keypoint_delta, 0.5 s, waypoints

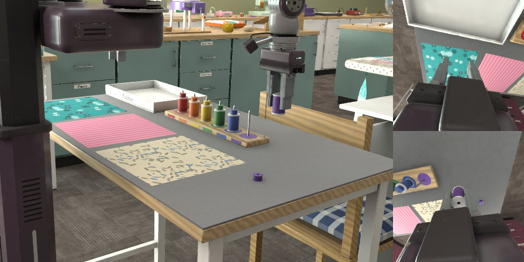R 198 247 1119, 0 100 -1, 59 -1 -81, 30. L -250 219 1609, 0 100 0, 59 0 -80, 46. Base. Camera 378, 1 28 96, 100 -3 0

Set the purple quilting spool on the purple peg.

R447509612501500499496501506 L500500500 B500500500
